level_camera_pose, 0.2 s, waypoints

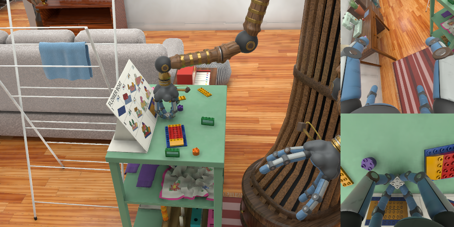R -88 1085 1565, 0 100 0, -79 0 -61, 27, tips 0 -24 179, 24 0 179, 0 23 179, -23 0 179. L 287 827 789, -75 65 -7, -16 -8 98, 195, tips 0 110 179, 110 0 179, 0 -110 179, -110 0 179. Base. Camera 1869, -4 57 82, 100 7 0
R478771641500600500421500439027t500500500i500500500m500500500r500500500 L572707447425565493484492598195t500500500i500500500m500500500r500500500 B500500500

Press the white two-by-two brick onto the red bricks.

R478771641500600500421500439012t500508496i487500493m500487493r513500493
